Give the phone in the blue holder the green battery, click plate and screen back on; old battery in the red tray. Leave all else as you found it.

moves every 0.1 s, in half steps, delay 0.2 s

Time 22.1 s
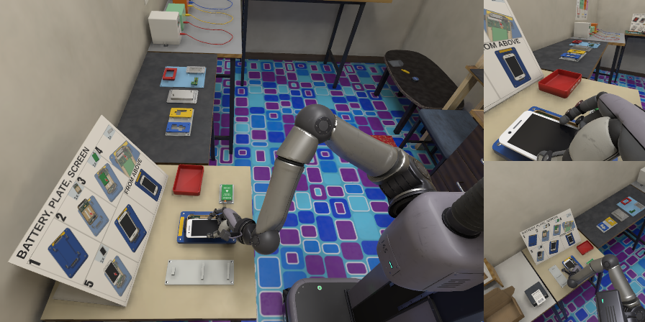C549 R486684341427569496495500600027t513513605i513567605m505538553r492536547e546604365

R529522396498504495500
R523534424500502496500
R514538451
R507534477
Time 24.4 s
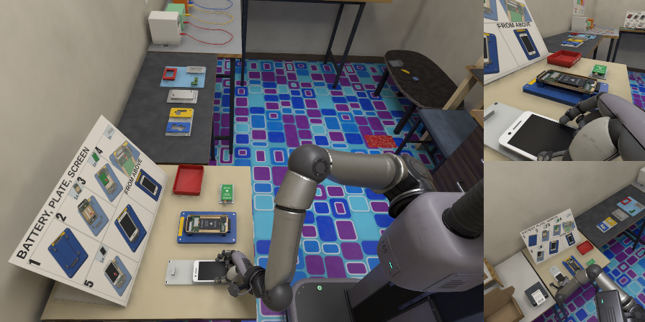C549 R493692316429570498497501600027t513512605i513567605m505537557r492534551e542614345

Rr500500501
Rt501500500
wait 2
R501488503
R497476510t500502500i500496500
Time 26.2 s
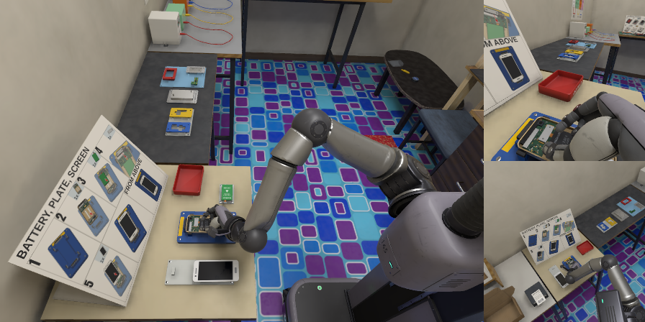C549 R480685348429571500499499600006t513525604i513551604m505536561r492534554e545607367

Rm500500501
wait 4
R500498496
hold
hold
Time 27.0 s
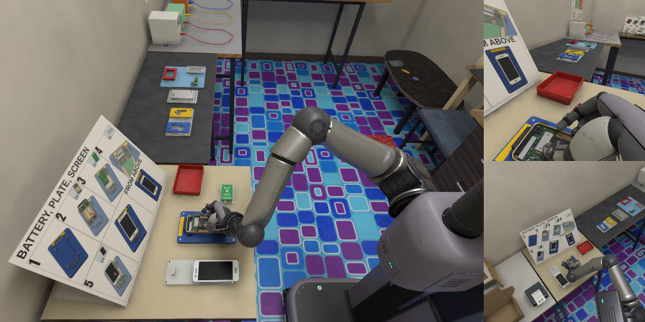C549 R479686350429571500500499600011t513522605i513556605m505537563r492534556e545607369

hold
hold
R493506501
R483512502
R480518503
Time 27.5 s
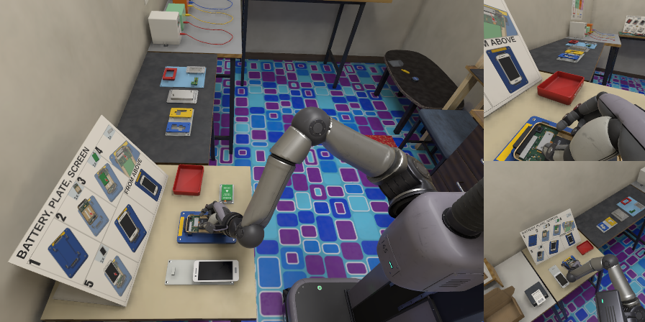C549 R478686350429571500500499600011t513522605i513556605m505537563r492534556e545608369

R486518502
R493512501
R500506500
hold
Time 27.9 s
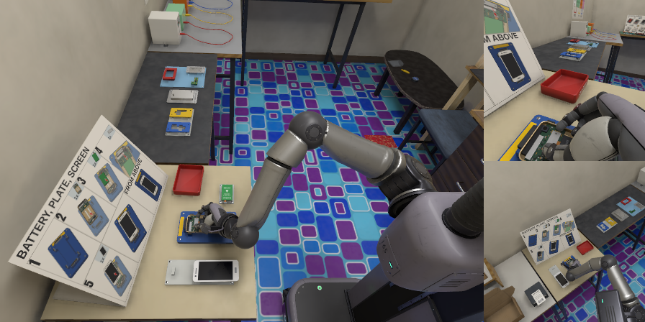C549 R476689351429571500500499600011t513522605i513556605m505537563r492534556e544610368

hold
Rt500506500i500496500
R501498498
Ri500496500
Rt499502499i500499499
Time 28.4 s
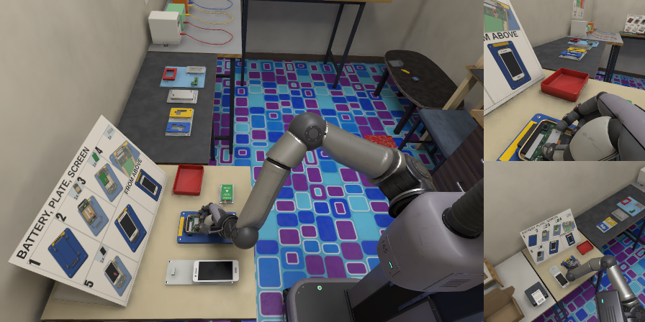C549 R476689351429571500500499600011t513523605i513556605m505537563r492534556e543611368

Rt500507498i501494498m500500499r500500499
Rt500511497i501490497m500500497r500500497
Rt500512496i501490497
Rt500509498i501493499m500500497
Rt500506498i500496499m500500497r500500498
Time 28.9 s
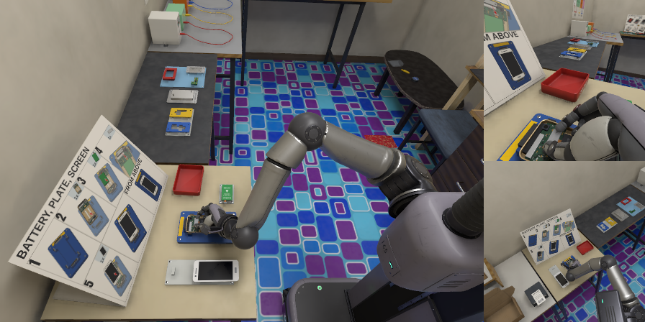C549 R475689351429571500500499600007t513525605i513553605m505537561r492534554e543611368

Rr500500498
Rm500500497r500500498
Rr500501498
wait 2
R503496499499498502500t500507499i501495499
R502496501497496501500t500508498
R502494501496494500500m500500499r500500499
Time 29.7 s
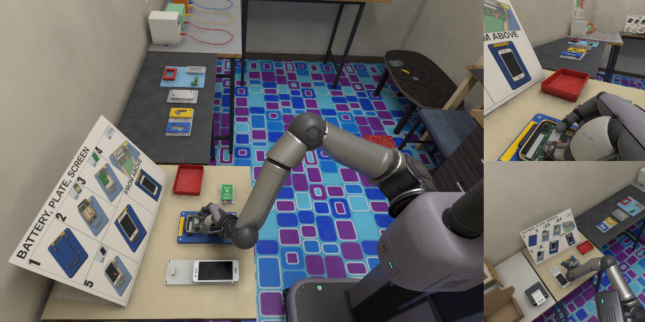C549 R475689351429571501500499600007t513525605i513553605m506537556r492535550e543611368

R502492501494492499500
R502492501t501509497i501494498
R503492499496496500500t500506498i500495498m500501499r500501499
R501494498
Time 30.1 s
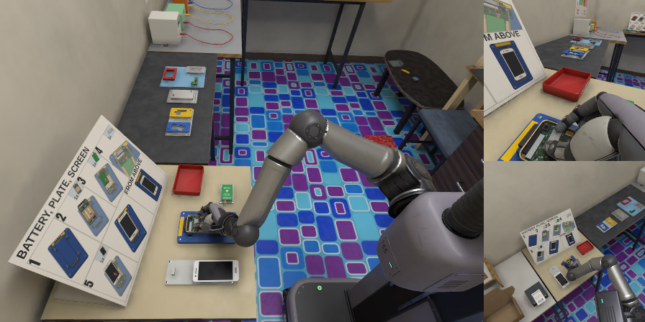C549 R475689351429571497497501600005t513527604i513553605m506537555r492535549e544610370

R502492496502502501500r500500499
R502492496504504500500
R502492496506506501500
hold
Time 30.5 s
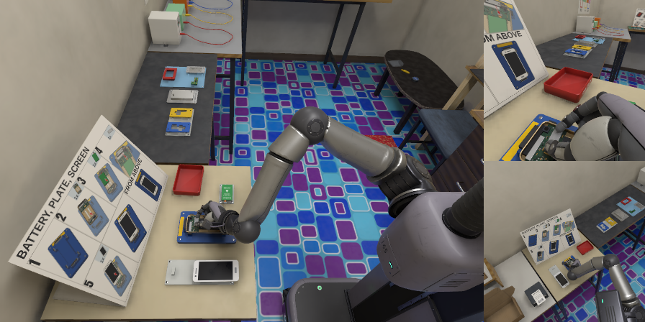C549 R476688351429571495495503600006t513527604i513553605m506538555r492536548e545609371

hold
R501498498502502501500
hold
hold
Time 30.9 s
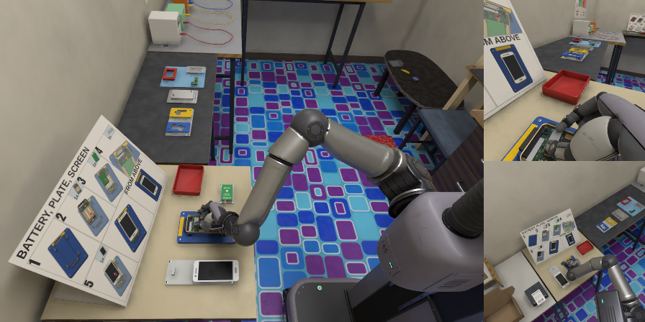C549 R476687351429571499498500600006t512527604i513553605m506538555r492535548e544609369

hold
R498490490
R495484479
R486480452
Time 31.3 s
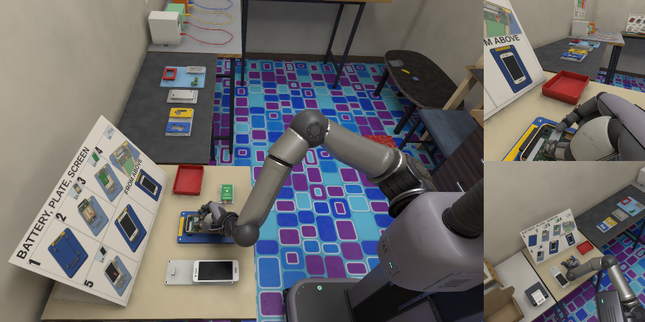C549 R475687351429570499499499600006t512527604i513553605m506538555r492535548e544609369

R479482428501500503500
R472488407500500504500
R468494396
R466498390497500501500
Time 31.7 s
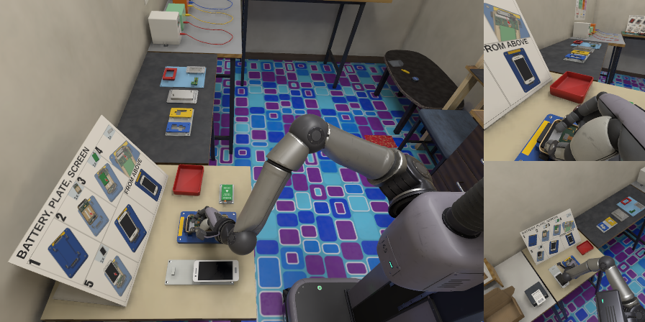C549 R473684343429570499499499600006t512527604i513553605m506538555r492535548e543609364

R468504391497500496500m500499500
R472516402498500495500t501508498i501492498
R477530418t501509497i501491497m500500499
R484538444t501511497i502490497r500501499
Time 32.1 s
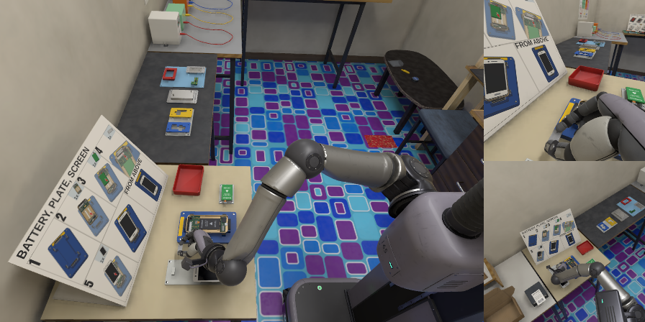C549 R466685323429571499499500600006t512527604i513553605m506537555r492535548e540618347

R491536466t501512496i502488496
R497528485t501508498i501492498m500500499
R499520493t501506499i501495499
Rm500500501r500499501
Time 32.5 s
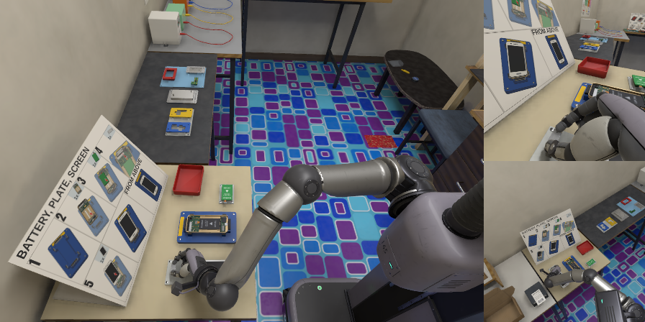C549 R464691316430571499499500600006t512527604i513553605m506538554r492536547e540625340

R501504498
hold
hold
hold
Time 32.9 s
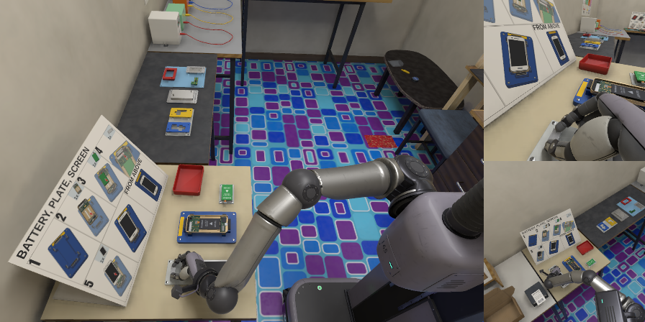C549 R463693315430571499499500600005t513527604i514553605m506538554r492535548e540627339

hold
R502498501
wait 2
Rt500504499m500499501r500500501
Rt500499499i500499499m500498503r500499504
Rt500494500i499504500m500498505r500499505
Rt500493500i499505500m499500506r500499505
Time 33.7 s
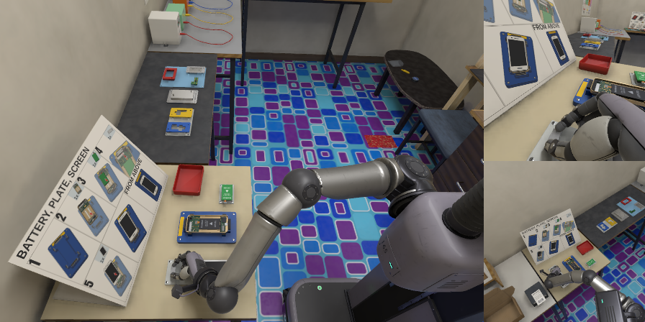C549 R463693315430571499499500600005t513527604i514553605m506538555r492535548e540627339

Ri499505500r500499504
Rm500501503
Ri500501500
hold
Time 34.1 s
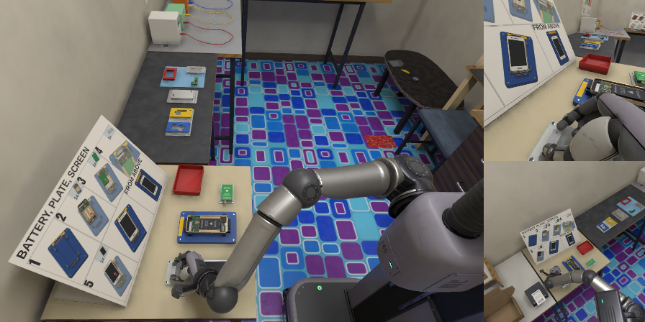C549 R463693315430571499499500600013t513521604i513558605m505536560r492534554e540627339

Rm500500501
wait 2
R506486505
R511472513t500499500i500501500
R526460533
R542458553501500503500
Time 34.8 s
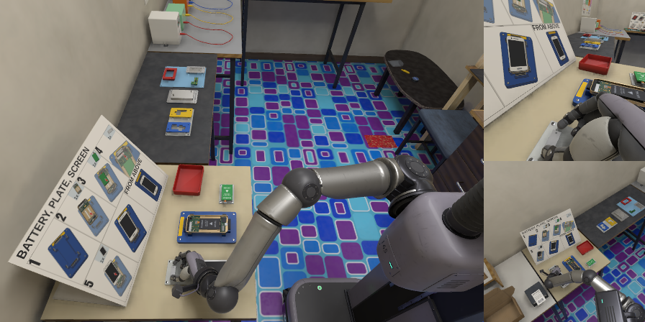C549 R464692316430571499499500600015t513520604i513559605m505536562r492533555e540627339

R558468575501500507500
R569482589501500507500
R574496597
R576500598
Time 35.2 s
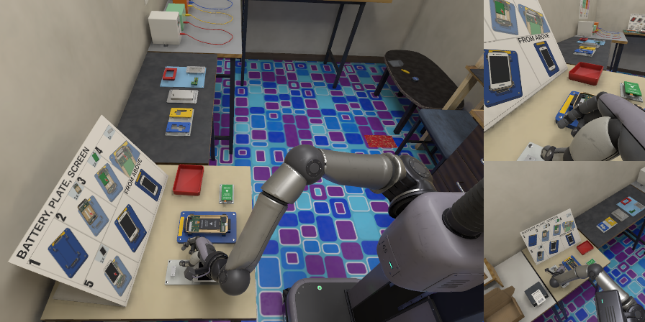C549 R470686325428569499498500600016t512519604i513560605m505536562r492533555e540617348

R573502594501502498500
R568502587
R555502569502502496500
R540502550
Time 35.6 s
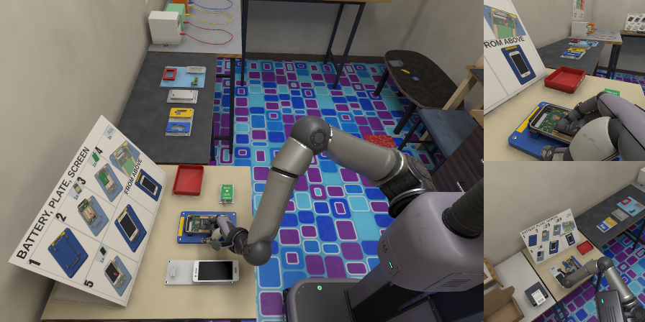C549 R484686343427569499499500600016t512519604i513560605m505536562r492533555e545606365

R522500527
hold
hold
hold
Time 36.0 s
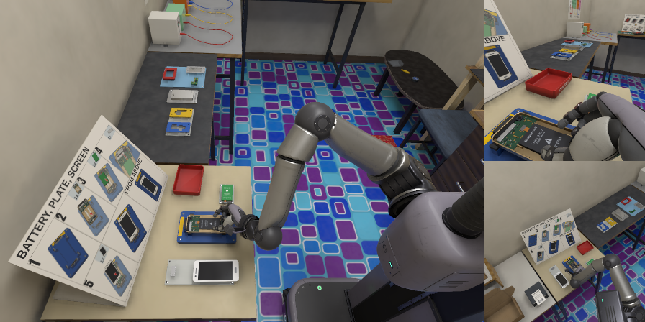C549 R489686349428569500499499600016t512519604i513560605m505536562r492533555e546604369

R491506500
R483512502
R480518503
R485518503
R493512501
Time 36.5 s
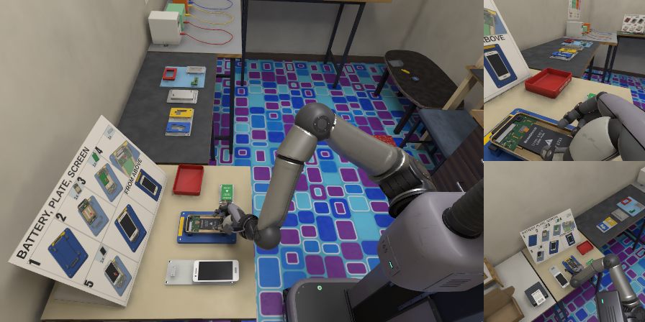C549 R488687350428570500499499600016t512519604i513560605m505536562r492533555e546605369

R498506499
hold
hold
Rt499504500i500496500
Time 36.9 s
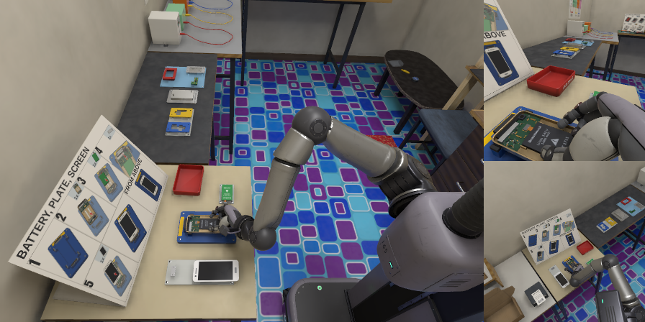C549 R486689350428569500499499600016t513519604i513560605m505536562r492533555e545607369

hold
Rt499504500i500496500
Rt499505500i500495500
Rt499500500i500495500
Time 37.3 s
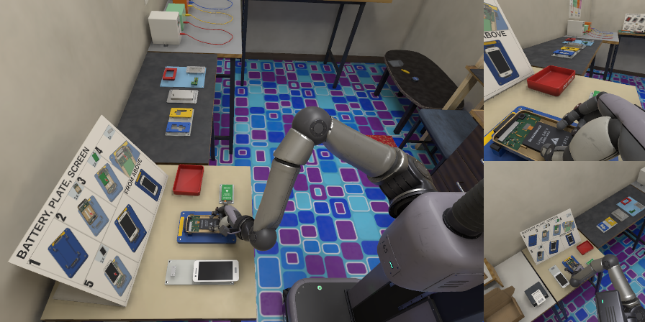C549 R486689350428569500499499600013t514521605i513557605m505536562r492533555e545607369

Ri500495500
Rt499505499i500496499
Rt500513496i501489496m500500498r500501498
Rt501520494i503483493m500500497r500500497
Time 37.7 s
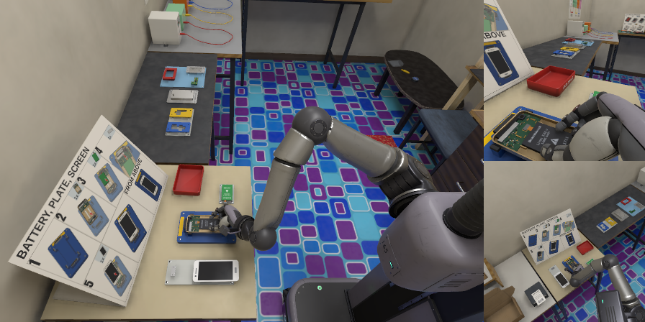C549 R486689350428569500499499600012t514521605i513554606m505536562r492533555e545607369

Rt501521493i503482493
Rm500500497r500500498
Rm500500497r500500498
R499498497r500500498
hold
R499496497m500500497r500500498
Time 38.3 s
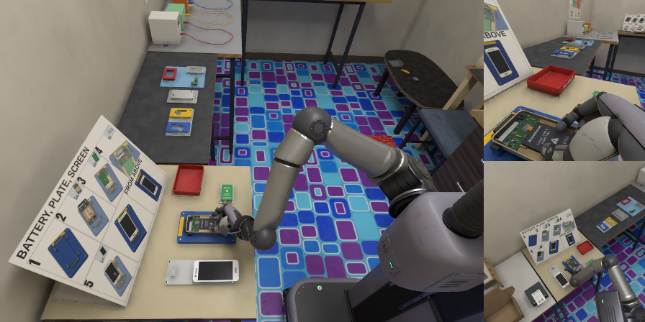C549 R486689350428569500499499600012t514521605i513555605m506537558r492534551e545607369

R500494500t500515496i502487496r500500498
R500492500t500510498i501492498
R500490500t500511497i501491497m500500498r500501498
R501488498t500513497i501489497m500501498
Rt502515496i502487496
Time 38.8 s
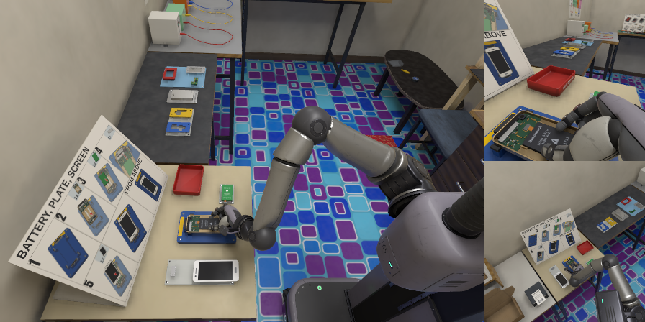C549 R486689350428570500499499600012t513521605i513555605m506537555r492534549e545607369

R503492499t501513497i501489497r500501499
R503492499t501509498i501491498
R501488498r500501499
R501486498
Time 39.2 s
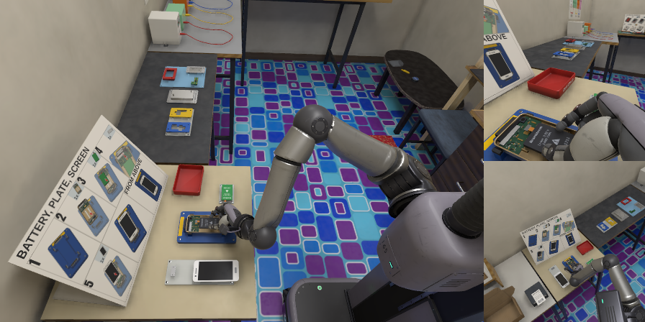C549 R486688350428570500499499600012t512522605i513555606m506538553r492535547e546606369

R501484498
R503486499
hold
hold
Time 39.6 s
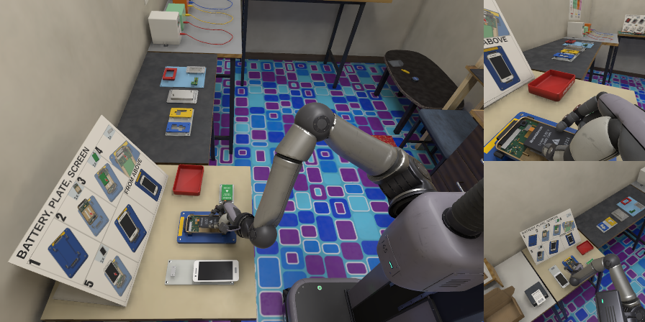C549 R486685350428570500499499600012t512522605i512555606m506538553r492536546e547604370

hold
R495492511500494500500
R488486523500488500500
R484484532501480498500
R482488536504472497500
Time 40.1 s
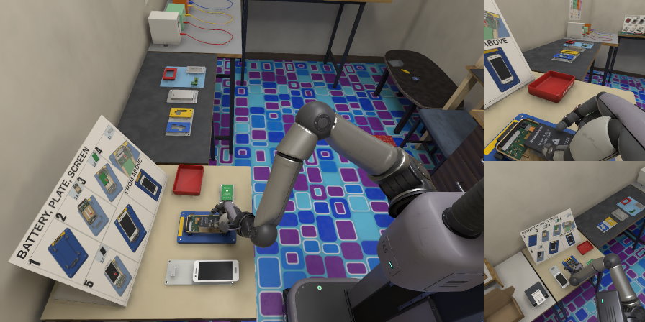C549 R486685350428570499499499600012t512522605i512555606m506538553r492536546e547604370

R481492537505462496500
R479494541505456496500
R477496544504452493500
R474496550504452493500
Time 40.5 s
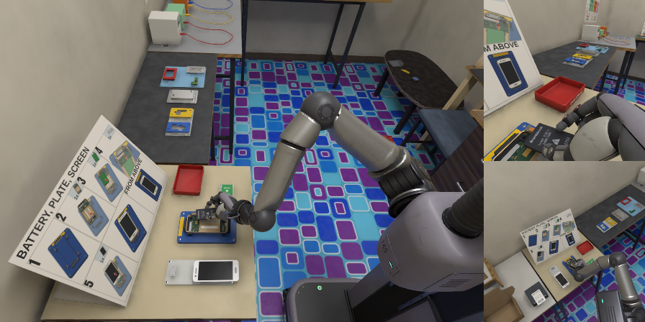C549 R482683357431571488481498598012t512522605i512555606m506538553r492536546e552601380

R472496551504452493500t501510497i502490497e542506571
R472496551504452493500t501512497i502488496
R472498551503452495500t501509498i502491497
R470496550503452495500
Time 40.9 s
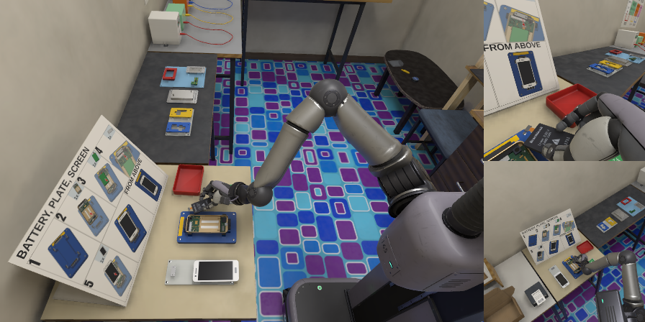C549 R478683365440574471454497589012t512522605i513555606m506538553r492536546e559601391

R470498550501452498500i501491498
R470496550497452501500
R473498549496452503500
R473498549495452502500t501511497i501489497
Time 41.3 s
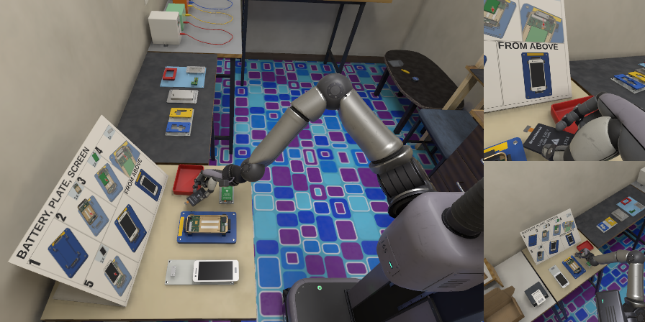C549 R474683372450576458434498575012t512521605i513555605m506538553r492536546e563603397

R473500549496450503500t501509498i501491498
R473500547496450503500
R475500544495452504500t501510497i501490497
R477500540495454504500t501509498i501491497
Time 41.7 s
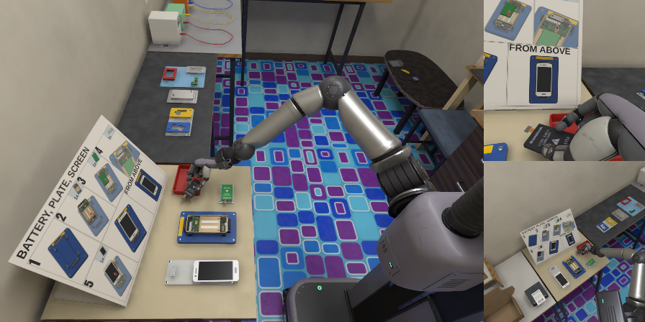C549 R469682380464574444415499553012t512522605i513555606m506538553r492536546e566610405

R479504536496460503500
R479508536497468501500
R481512533497476501500
R482516531497484501500
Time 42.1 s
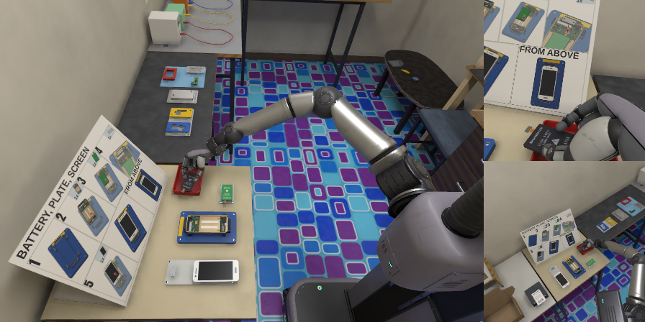C549 R465683387479573434404498529012t513522605i512555605m506538553r492536546e564621407

R490512520
R495506511500496500500
R500500500
hold
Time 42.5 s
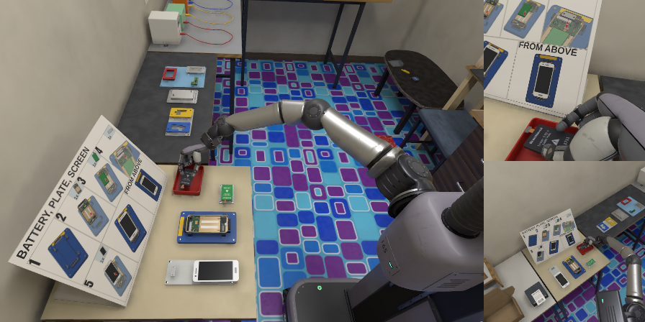C549 R462686393487572432402498517012t513521605i512555605m506538553r492536546e559629404

hold
hold
R503508499
R504518502
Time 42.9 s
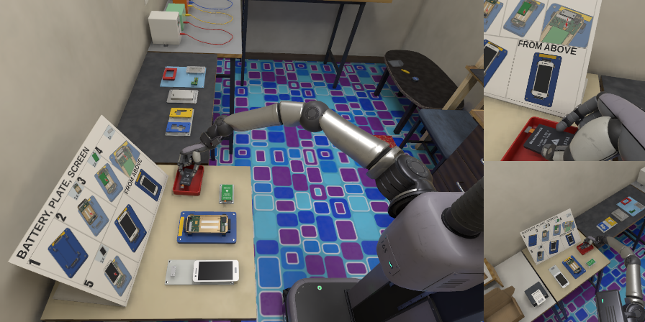C549 R462686393487572432401498517012t513521605i512555605m506538553r492536546e558629404

R504530502
R502532501
R501528498
R502522496
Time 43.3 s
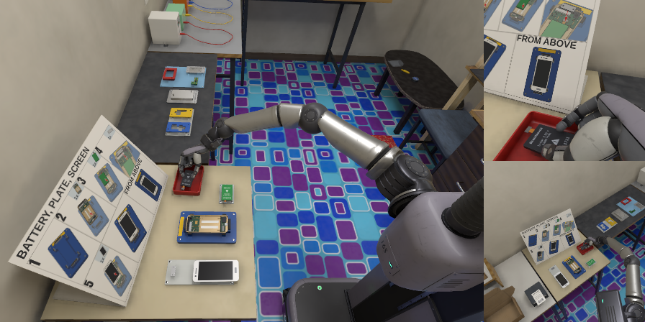C549 R462689393487572432401498517012t513521605i512555605m506538553r492536546e558631404

hold
hold
hold
hold
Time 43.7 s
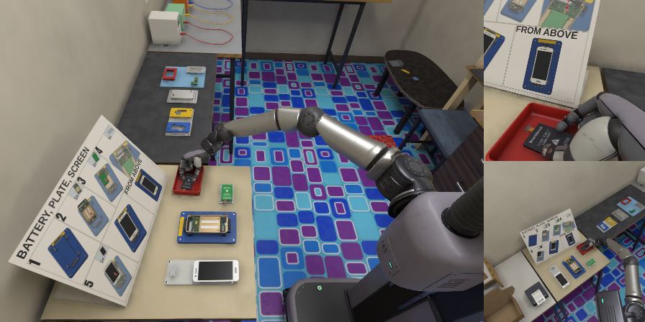C549 R462693393487572432401498517012t513521605i512555605m506538553r492536546e557634403

hold
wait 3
R502498496t500509498i501493498m500500501r500500501
Rt500503499i500499499m500500502r500499504
Rt500497500i500505500m500500505r500497506
